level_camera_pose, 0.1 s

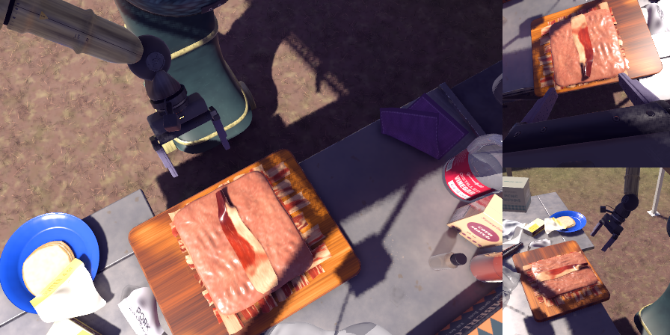R -106 774 266, 32 77 -55, -87 1 -49, 110. Camera 939, 0 95 30, 100 0 0
R473694316532577445413501451110

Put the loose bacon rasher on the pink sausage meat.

done
